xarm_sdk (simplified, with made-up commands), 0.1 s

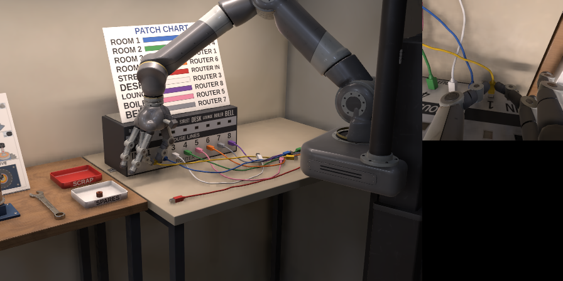R 620 241 59, 7 -4 -100, 17 98 -3, 8, tips 0 -18 175, 30 104 173, 0 14 177, -30 95 177. Base. Camera -509 1372 604, 60 -75 -29, -78 -62 0
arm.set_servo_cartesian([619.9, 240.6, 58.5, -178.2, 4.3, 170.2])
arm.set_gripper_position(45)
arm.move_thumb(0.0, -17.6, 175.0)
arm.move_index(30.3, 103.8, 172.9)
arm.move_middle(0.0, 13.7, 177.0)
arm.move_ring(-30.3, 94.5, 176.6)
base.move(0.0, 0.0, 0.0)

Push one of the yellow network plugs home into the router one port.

arm.set_servo_cartesian([623.0, 240.0, 58.4, -178.2, 4.4, 170.2])
arm.set_gripper_position(0)
arm.move_thumb(0.0, 6.3, 163.3)
arm.move_index(30.3, 108.5, 169.3)
arm.move_middle(0.0, -21.9, 157.2)
